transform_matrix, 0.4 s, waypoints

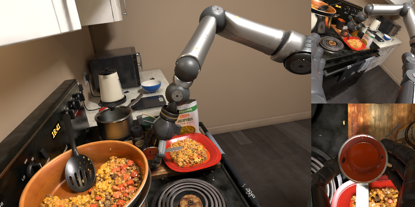R 562 -585 988, 35 -29 -89, -65 -76 -1, 61, tips 0 -40 145, 23 35 147, 0 38 147, -23 32 145. L 486 65 1259, -1 -100 -7, -93 -1 36, 126, tips 0 76 145, 23 -74 147, 0 -74 147, -23 -74 147. Camera 974 -184 1425, -69 -60 -39, -61 78 -12
right matrix: 0.670 -0.653 0.353 0.562 -0.585 -0.757 -0.290 -0.585 0.457 -0.012 -0.889 0.988; gripper: 0.061; thumb: 0.000 -0.040 0.145; index: 0.023 0.035 0.147; middle: 0.000 0.038 0.147; ring: -0.023 0.032 0.145
left matrix: 0.362 -0.932 -0.013 0.486 -0.071 -0.014 -0.997 0.065 0.929 0.362 -0.071 1.259; gripper: 0.126; thumb: 0.000 0.076 0.145; index: 0.023 -0.074 0.147; middle: 0.000 -0.074 0.147; ring: -0.023 -0.074 0.147

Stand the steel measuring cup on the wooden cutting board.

right matrix: 0.669 -0.651 0.359 0.562 -0.584 -0.759 -0.289 -0.587 0.460 -0.016 -0.888 0.973; gripper: 0.046; thumb: 0.000 -0.027 0.143; index: 0.023 0.027 0.146; middle: 0.000 0.026 0.145; ring: -0.023 0.027 0.144
left matrix: 0.361 -0.933 -0.014 0.484 -0.071 -0.012 -0.997 0.065 0.930 0.361 -0.070 1.259
